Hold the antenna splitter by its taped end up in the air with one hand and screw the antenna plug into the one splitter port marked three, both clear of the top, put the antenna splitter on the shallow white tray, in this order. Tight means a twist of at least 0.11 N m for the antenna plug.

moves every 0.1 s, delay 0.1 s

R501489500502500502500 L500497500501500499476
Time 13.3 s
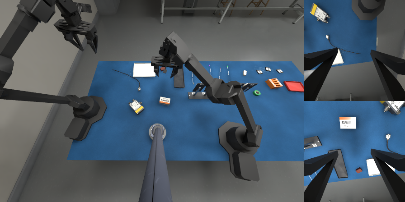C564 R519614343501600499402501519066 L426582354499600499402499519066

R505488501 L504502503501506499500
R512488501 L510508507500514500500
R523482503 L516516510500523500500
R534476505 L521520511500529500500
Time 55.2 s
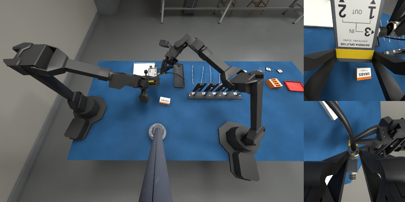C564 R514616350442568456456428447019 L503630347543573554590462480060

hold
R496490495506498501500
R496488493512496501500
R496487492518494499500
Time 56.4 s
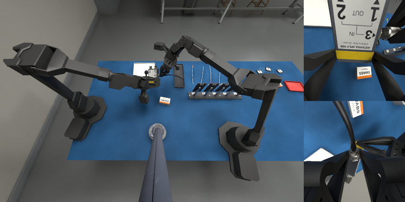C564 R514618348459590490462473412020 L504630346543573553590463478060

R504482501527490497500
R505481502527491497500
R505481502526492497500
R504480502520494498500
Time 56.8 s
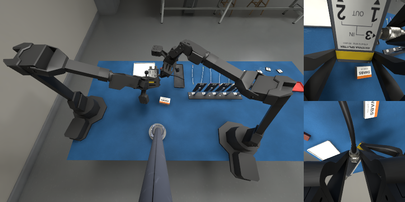C564 R514619348465593509470498405019 L504630345543573553590463477060

hold
hold
hold
hold
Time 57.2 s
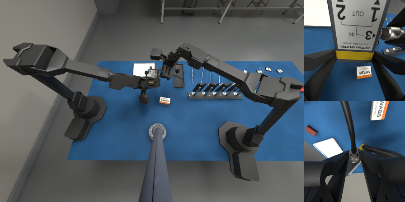C564 R514619348466593513472504404019 L504630345543573553590463477060

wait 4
R502479502504499504500
R500479503
R500481503
R499482503
R498483503
R496484503502500504500
R496484502496502506500
R496483502489504508500
R496483501483506509500
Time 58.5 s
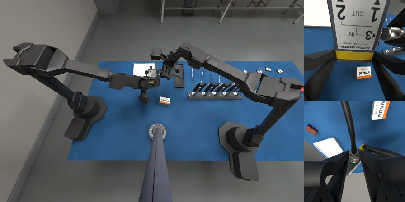C564 R514619348465593511472501404019 L504630346543573553590462478060

R496483500481507510500
R496482500480507510500
R496482499480507511500
R497482499480507511500
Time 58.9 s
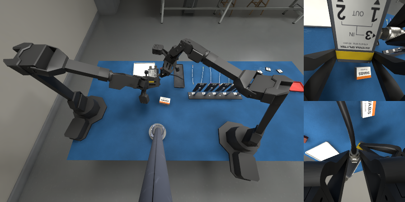C564 R514618348459591493465477409019 L504630346543573553590462479060

R497482499480507511500
R497482499480507510500
R497482498480507510500
R497483498480506510500
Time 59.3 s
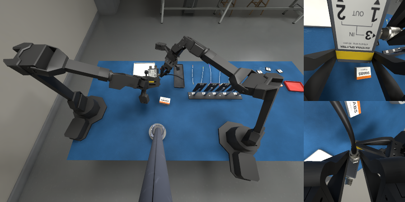C564 R514618348450582473459450424019 L504630346543573553590462479060

R498484498480506510500
R498485498480506510500
R498486498481506510500
R498486498487504508500
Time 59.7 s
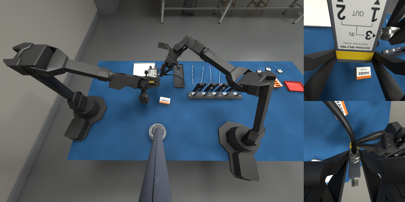C564 R514618347443572461457433439019 L504630346543573553590462479060

R499487498493502506500
R499487498
hold
hold
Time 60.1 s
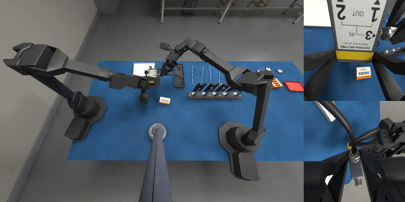C564 R514617347439566456458426447019 L504630346543573553590462478060

R499487498500500503517
hold
hold
hold
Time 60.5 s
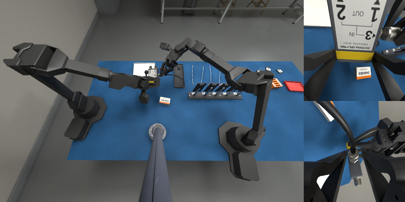C564 R513617347439565456458426448036 L504630346543573553590462478060

R499488499502500503508
R498485500505505507500
R497481501509511511500
R497474502512516515500
